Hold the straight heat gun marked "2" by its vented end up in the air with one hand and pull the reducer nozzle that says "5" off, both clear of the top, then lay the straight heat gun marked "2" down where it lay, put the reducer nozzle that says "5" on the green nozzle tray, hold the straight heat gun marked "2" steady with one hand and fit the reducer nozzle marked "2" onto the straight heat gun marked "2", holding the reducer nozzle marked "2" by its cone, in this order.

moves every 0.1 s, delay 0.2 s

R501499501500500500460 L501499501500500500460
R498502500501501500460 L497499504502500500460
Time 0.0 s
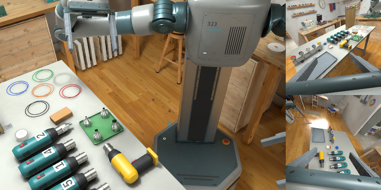C542 R459619437514559420408479468128e415647527 L585664363410544501503504600128e688680421

R492507499501504499460 L490500508505500500460
R481517496503508498479 L478501516509500500464
R469527493505512496500 L465502523514500500500
R458538489507517495500 L452503532520500499500
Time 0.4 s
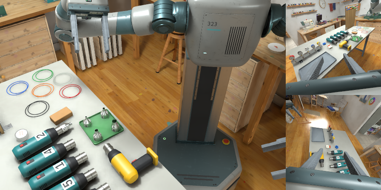C542 R457621436511560421406480472071e416649528 L582665365410544503503499600054e686680420

R449547487508521494500 L442504538525500499500
R444553486510523494500e507513517 L436505542528500499500
R442556487510524493500e506508516 L433506544529500499500
R442556487510524493500e504503513 L432506545529500499500
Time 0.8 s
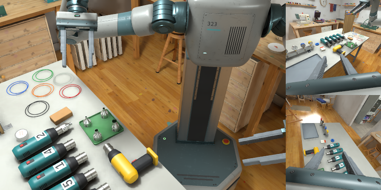C542 R440636431499567426401489492071e418655532 L563666377411543515503472596054e676682417

R443557488510525493500e502500508 L433507545529500499500
R443557487510525494500e499494503 L433508544530500500500
R444559488510525494500 L433509543530499500500
R445559488510524494500 L433510543530499499500
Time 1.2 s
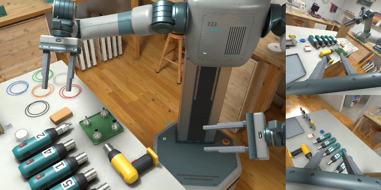C542 R420657426486577437402498519071e419655536 L539669392411536529502440580054e659688415

R447559489510524494500 L433510543529499499500
R447559489510524494500 L433511543529500499500e443523517
R449560490510525494500 L434512543529500500500
R451558490510524494500 L434513542529500500500
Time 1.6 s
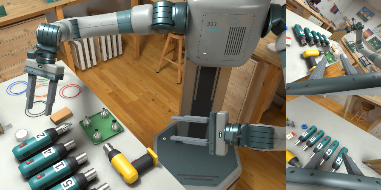C542 R401678421477585453411501546071e417651532 L515673406412524540501415553054e640695418

R454555491509523494500 L434514541529499499500
R461547492507519495500 L438513538527499499500
R469537494506515496500 L445512534524499499500
R480523496504510498500 L457509527519499500500
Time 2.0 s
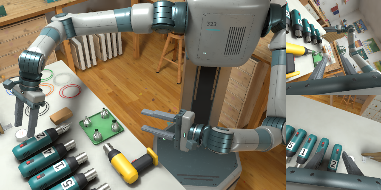C542 R385698418474592471427501568071e414641522 L492678420412510546500402521054e621703427

R489511498502506499500 L469507520514499500500
L482504512509499500500
hold
L498500503
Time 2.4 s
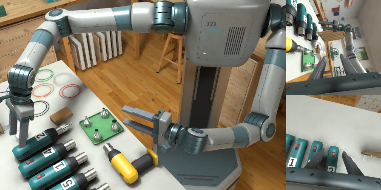C542 R379705417474594477434500575071e412635516 L479681428412500547500400501054e611706434

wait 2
R501499501
hold
L502498501
R502497502 L503498502
hold
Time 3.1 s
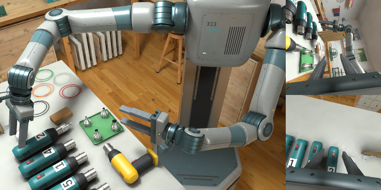C542 R379705416473593476434500575071e412635516 L478682428411500546500400500054e610707435

R502497502
L501498501
hold
hold
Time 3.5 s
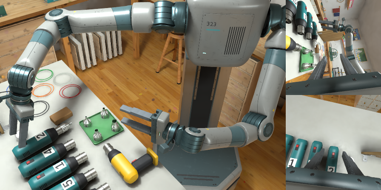C542 R379705417473593476434500575071e412636517 L478681428411500546500400500054e610707435

R502504501
R502510502
R502521503500501501500
R501529504
R501535504
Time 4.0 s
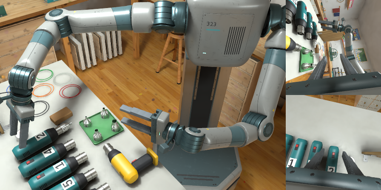C542 R379707417473593476434500575071e412636516 L478681428411500546500400500054e610707435

R501537503
R501533503
R501526502499500500500
R501517502
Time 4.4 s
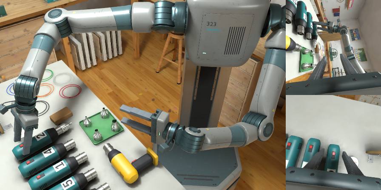C542 R379720418473593477434499575071e412634514 L478681428411500546500400500054e610707435

R502510502
R501504501
hold
R501499501
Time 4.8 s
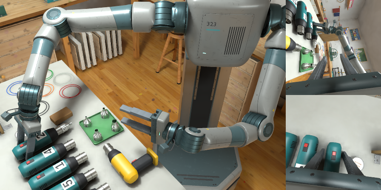C542 R379726418473593476434500575071e412633513 L478681428411500546500400500054e610707435

hold
hold
R501498501500500500460
R501498501500500500460
R501498501500500500460
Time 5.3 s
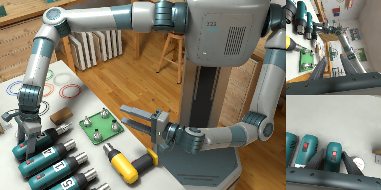C542 R379727418473593476434500575070e412633512 L478681428411500546500400500054e610707435

R501498501500500500490
R501497501500500500490
R501495501500500500490
R501490501
R502482501
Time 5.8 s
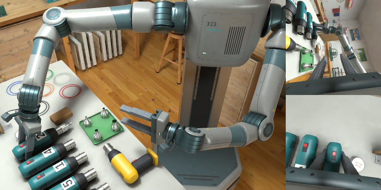C542 R379727418473593476434500575055e412633512 L478681428411500546500400500054e610707435

R503472501501500499500
R504461502
R507454500502500498500
R513451498502501498500
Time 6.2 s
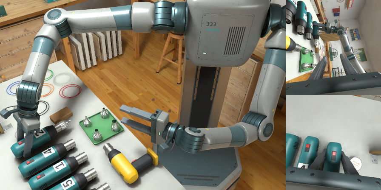C542 R379719418473593476434500575055e412636516 L478681428411500546500400500054e610707435

R523453494502502498500
R533457490
R543464486501502499500
R552472482501503499500
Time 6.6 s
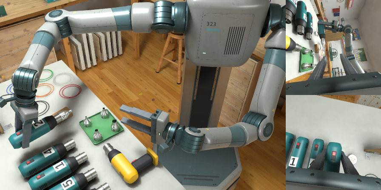C542 R385704416474594478435500576055e412635515 L478681428411500546500400500054e610707435

R558480481501503499500
R562486479500503499500
R562490480500503499500
R559493481500503499500e504462461
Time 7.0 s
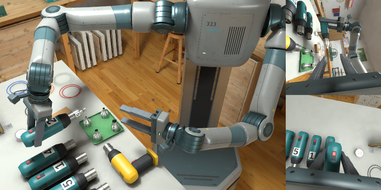C542 R404696409473594479438500579055e412626507 L478681428411500546500400500054e610707435

R552495484e506468461
R544497487e507475465
R533498490e506482473
R522497494
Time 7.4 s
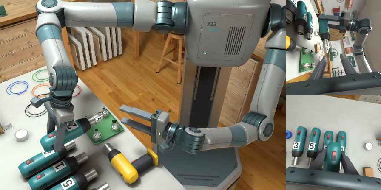C542 R422695403472594480441499581055e413614495 L478681428411500546500400500054e610707435

R513497497
R506497500500501499500
R503498501501501499500
hold
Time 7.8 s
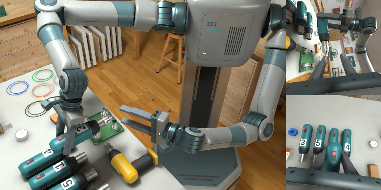C542 R427695401473594480441500581055e414611491 L478681428411500546500400500054e610707435

hold
hold
L498502500
L494506500500500499500
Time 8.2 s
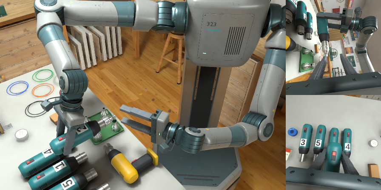C542 R427695401473594481441500581055e415611490 L478681428411500546500400500054e610707435

L487513499e484498506
L481517498501499499500
L477517499
L476514501e480492501
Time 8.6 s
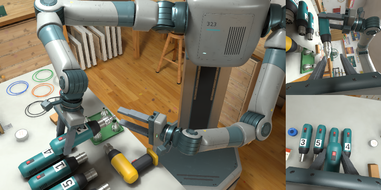C542 R427695401473594481441500581055e415611490 L474685427411501546499400500054e606706436

R502497501 L478509505e485489494
L482504506e490487490
L486500506e493489491
L491499505e494491493
